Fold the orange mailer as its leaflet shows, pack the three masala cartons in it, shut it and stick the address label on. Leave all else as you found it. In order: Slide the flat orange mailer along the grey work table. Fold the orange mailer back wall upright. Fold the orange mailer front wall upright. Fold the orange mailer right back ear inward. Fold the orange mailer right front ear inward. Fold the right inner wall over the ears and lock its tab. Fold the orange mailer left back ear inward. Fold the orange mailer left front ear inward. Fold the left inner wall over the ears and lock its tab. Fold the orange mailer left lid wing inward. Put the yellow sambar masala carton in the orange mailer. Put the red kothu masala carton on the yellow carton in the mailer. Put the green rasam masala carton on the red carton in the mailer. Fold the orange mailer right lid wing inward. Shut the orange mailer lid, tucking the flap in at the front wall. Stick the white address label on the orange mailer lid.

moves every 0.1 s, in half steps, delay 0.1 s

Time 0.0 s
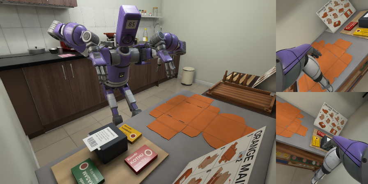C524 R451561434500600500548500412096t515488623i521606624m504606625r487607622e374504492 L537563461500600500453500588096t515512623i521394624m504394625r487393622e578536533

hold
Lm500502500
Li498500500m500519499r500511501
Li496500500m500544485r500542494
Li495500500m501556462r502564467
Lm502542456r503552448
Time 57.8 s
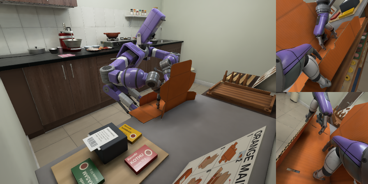C524 R540611447501600499587499549050t516502624i515591625m506544574r490540566e453565461 L552609481502599489482511598049t515497625i515410625m506456574r490460566e581566577

Ri503500500 Lt502498499
Lt500500499
Ri503500500
hold
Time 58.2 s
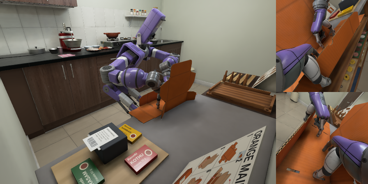C524 R540611447501600499587500549050t516502624i515591625m506544574r490540566e453565461 L551611481502599489482512598048t517495624i515409626m506456574r490460566e580566578

Ri502499501
L503504494
L504506493
Lt500501500
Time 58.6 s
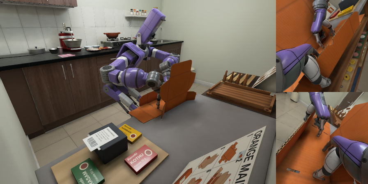C524 R540611447501600499587500549050t516502624i515591625m506544574r490540566e453565461 L552611481502599489482512598049t516496624i515409626m506456574r490460566e580567577

Rt498507501
Lt499500501
Rt499507501 Lt499499501
Rt499504501i502499501 L500508497
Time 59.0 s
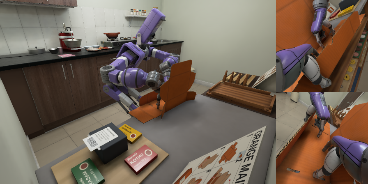C524 R540611447501600499587500549050t516502625i515591626m506544574r490540566e453565461 L552611480502599489482512598050t516498624i515409626m506456574r490460566e580567577

Rt499506500i501495500m500500499r500500499 L496518501499502501500t500498500
Rt499510500i500490500m500500497r500500497 L496522501
Rt500515500i501485500 L499518499i500501500
Rt500516500m500500497r500500497 L500518497
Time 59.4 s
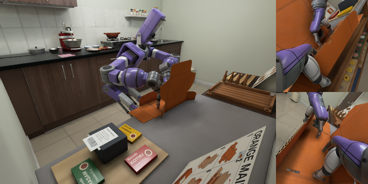C524 R540611447501600499587500550050t516502624i514590625m506544572r490540564e453565461 L551612481502599487482514598049t516496624i514408625m506456574r490460566e581568578

Rt500513501i502489501m500500497r500500497
R494536497t500510501i502492501m500500497 Lt501500500i502503500
Rt500508501i502494501m500500497r500500497
R493538499t499507500i501495500m500500497r500501497 Li502503501
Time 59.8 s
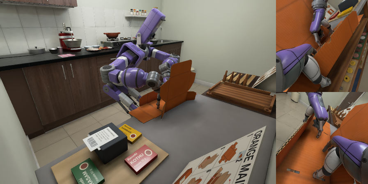C524 R540611447501600499587500550050t516502625i514590625m506544568r490540561e453564461 L551613481502599485482515597049t516496624i514407624m506456574r490460566e581569579

R500502497r500501498 L500518497i502504501
R497500497 L501520496t500501500
R492486494t500503500i501497501 L501524499i503504501
R480462491t500495500i500505500m500499507r500498507
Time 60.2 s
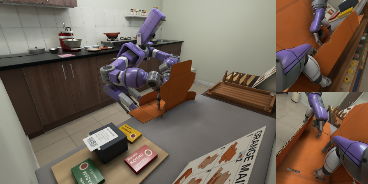C524 R539610447500600499586500550041t515508625i515586625m506544566r490541559e453565461 L551613480502599484482516597049t517497624i514409625m506456574r490460566e581569579

R477444486t500495500 L500524500
R486462489m500500506r500500506
R496486493m500501503r500501502 Li503503502
hold
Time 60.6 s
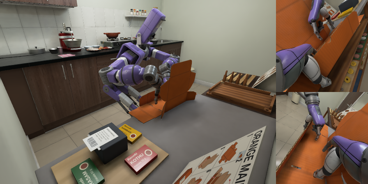C524 R536602445501600499586500550048t515503625i515591625m506543574r490540566e452567462 L551613480502599484482516597049t517497624i514409625m506456574r490460566e581569579

L500526500
Li503503501
R494496497500504500500
R469474491503516500500 Lt500498500i502501500
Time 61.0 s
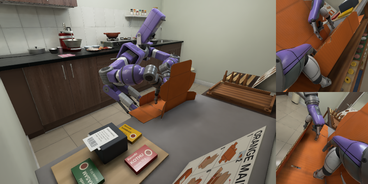C524 R535601445501600499587500550049t515503625i515591625m506543574r490540566e452566462 L551613481502599483482517597049t517497624i515409626m506456574r490460566e581570579

R445458487504528499500 L499526499t499493500i501504500m500500499r500500498
R439472484506534497500 Lt499492500i501506500m500500497r500500497
R446496483509536497500 Lt499495500i501505501
R453508478510536499500 Lt499497498i501504501m500500497r500500497
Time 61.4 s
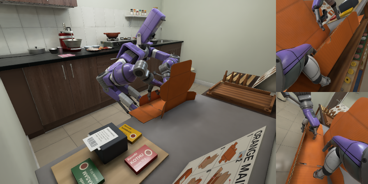C524 R523595443503600503596496528049t515503625i515591625m506543575r490540566e445578468 L551613480502599483482517597045t516493624i514409625m506456572r490460564e581570579

R458510474509534497500 Lt499499498i501503501m500500497r500500497
R462512470507534496500 Li501502500m500500498r500499498
R466514466507534496500 Lt499500499r500499500
R471514462507532496500 Lt499501500i502501501m500500501r500500501
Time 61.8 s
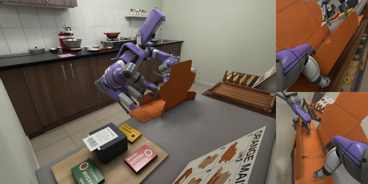C524 R515597437508599507600492502049t515503625i515591625m506543575r490540566e440585474 L551613480502599483483517597045t516493622i513409624m506456569r490459561e581570579

R472516457509534494500 Lm500500502r500500502
R476516456507534493500 Lt499501500i502501501m500500503
R482516453507532493500 Lr500500502
R485518450506534492500
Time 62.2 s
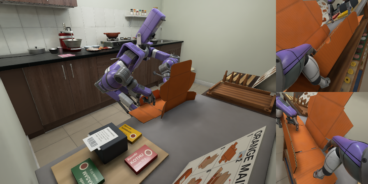C524 R510600428515598511596488477049t515503625i515591625m506543575r490540566e439589477 L551613481502599483483517597046t515494622i513409625m506456572r490459563e581570579

R489518449506534492500 Li502500501m500500501
R493516450506532492500
R506516455507530493500e501500499
R537516461510516493500
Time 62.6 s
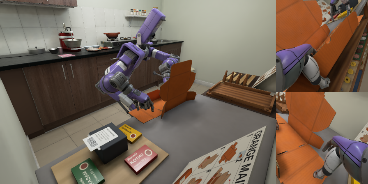C524 R508602419523597511588484456049t515503625i515591625m506543575r490540566e439591478 L551613481502599483483517597047t515494622i513409625m506456573r490459564e581570579

R565516467511502494500 Lr500500501
R578516468511496494500
R575514476510496493500
R547510510504496496500 Lm500500501
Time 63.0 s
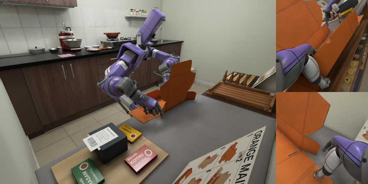C524 R524605413528594519586484452049t515503625i515591625m506543575r490540566e447585470 L551613481502599483483517597047t515494622i513409625m506456573r490459565e581570579

R515506544501496499500
R481504552496496501500
R456502546491496503500
R446502542490496504500
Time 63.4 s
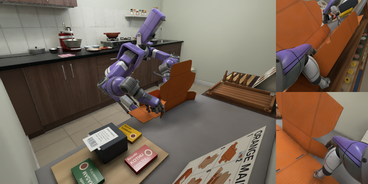C524 R521606422527595517588483455049t515503625i515591625m506543575r490540566e442591476 L551613481502599483483517597047t515494622i513409625m506456573r490459565e581570579

R452502545490496507500
R470498561483494514500
R492496572479490518500
R516498574476484515500
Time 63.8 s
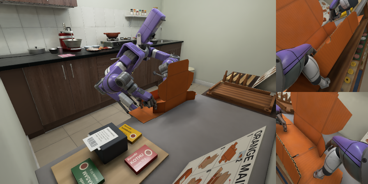C524 R513605435518598505591485461049t515503625i514591625m506543575r490540566e435595485 L551613481502599483483517597047t515494622i513409625m506456573r490459565e581570579

R538500567477484511500i501499501
R556504554486494503500
R568506540494506494500i501499501
R571508523497520491500i501499500
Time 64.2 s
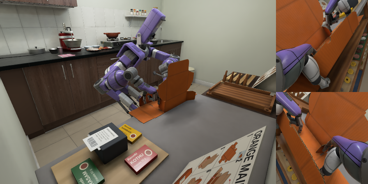C524 R522605446515599494593484467048t515503625i515590626m506543575r490540566e434595486 L551613481502599483483517597047t515494622i513409625m506456573r490459565e581570579

R568508509497530491500
R555506499497534491500i501501499
R538506496497530494500
R521504496499518496500
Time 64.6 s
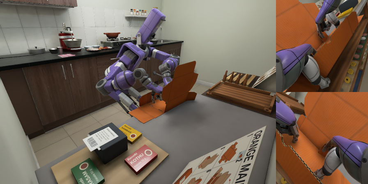C524 R535606448518598488582478447048t515503625i516589625m506543575r490540566e440596481 L551613481502599484483517597047t515494622i513408625m506456573r490459565e581570579

Ri499502500
Ri499503500 Lt500499500i502503501m500500499r500500499
Lt500498500m500500498
Lr500500498
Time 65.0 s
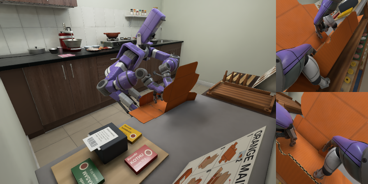C524 R536606448519597487580477445049t515503625i515591625m506543575r490540566e441596481 L551613481502599484483517597046t515493622i513408625m506456572r490459564e581570579

Li502504501m500500498
Lt500498500r500500498
Li502505501m500500498
Lr500500498
hold
Lm500500499
hold
R501504496
hold
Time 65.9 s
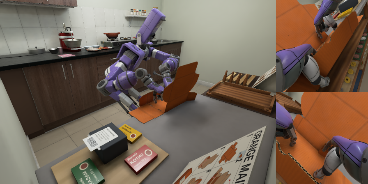C524 R536606448519597487580477445049t515503625i515591625m506543575r490540566e441596481 L551613481502599483483517597045t515492622i513408625m506456569r490459561e581570579

R501504496
hold
R503504497
hold
R494480503504500507500i499501500
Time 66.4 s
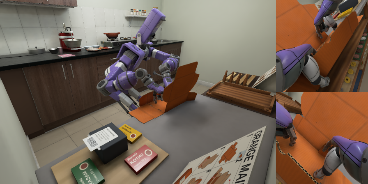C524 R536607448519597487580477445049t515503625i515591625m506543575r490540566e441596481 L551613480502599483483517597045t515492622i513408625m506456569r490459561e581570579

R480446511508498514500
R469436514510494516500
R465448510508490511500
R460458505507486510500i501500500
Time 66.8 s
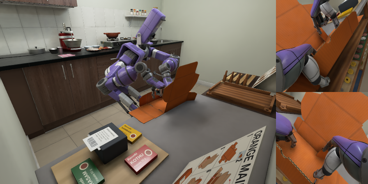C524 R532598450512599492582485445049t515503625i514592625m506543575r490540566e442591476 L551613480502599483483517597045t515492622i513408625m506456569r490459561e581570579

R460462503507484510500i501499500
R458474491504484507500
R452490471501484504500
R448500459501482501500
